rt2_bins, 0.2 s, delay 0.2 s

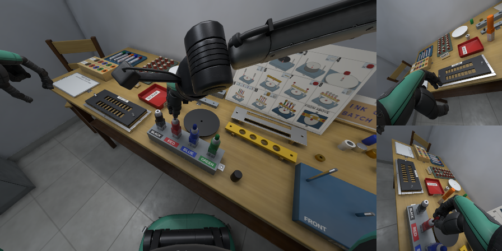R 426 27 168, 2 11 -99, 98 22 4, 0, tips 15 41 124, 25 57 127, 5 52 124, -10 43 56, -22 42 51. L 485 425 205, 0 -1 -100, -98 19 0, 47, tips 15 -15 124, 23 -77 125, 6 -78 125, -10 -40 66, -21 -39 59. Base. Camera 167 -2 428, 63 -2 -78, -3 -100 1

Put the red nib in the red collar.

0 128 128 126 127 128 128 255 128 128 128 128 128 128 128 128 128 128 128 128 128 128 128 128 128 128 128 128 128 130 128 128 128 128 128 128 128 128 128 128 128 128 128 128 128 128 128 128
